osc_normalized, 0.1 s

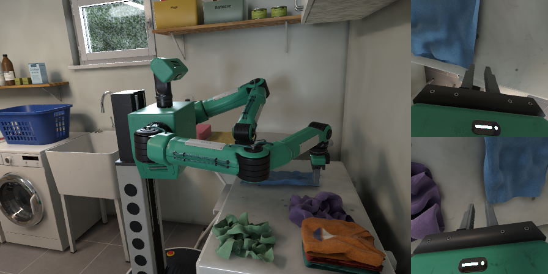R 695 -40 56, 1 15 -99, 3 99 15, 22. L 406 -33 56, 0 15 -99, -2 -99 -15, 22. Base. Camera 508 -1176 551, -22 94 -26, 98 21 -6

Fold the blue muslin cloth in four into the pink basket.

[-0.011, 0.001, 0.022, 0.004, 0.007, -0.042, 0.60, 0.011, 0.034, 0.020, -0.016, 0.002, 0.042, 0.60, 0.000, 0.000, 0.000]
